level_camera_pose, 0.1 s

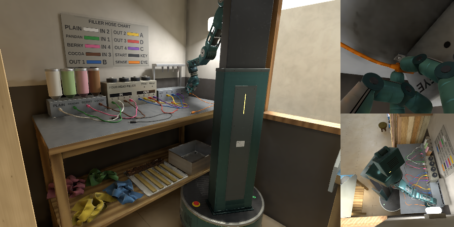R 173 246 1651, -19 90 39, -63 -41 66, 19, tips 0 29 106, 11 7 150, -10 6 149. Base. Camera 298, 0 25 97, 100 -1 0
R543562663481590539437459566019t500500500i500500500m500500500 B500500500

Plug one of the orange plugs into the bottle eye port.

R543562663481590539437459566020i478487483m521488484
